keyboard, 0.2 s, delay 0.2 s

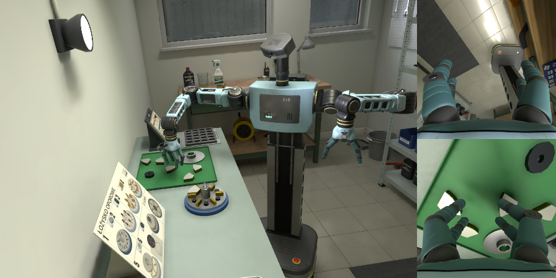R -240 699 1353, -4 100 3, -75 -5 66, 52, tips 19 -43 131, 19 26 131, -19 24 131, -19 -43 131. L 497 575 1059, 0 100 0, -91 0 42, 112, tips 19 66 131, 19 -66 131, -19 -66 131, -19 66 131. Base. Camera 783, -3 40 92, 100 8 0

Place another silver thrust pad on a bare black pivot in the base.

R> a4 f11 w9 x1
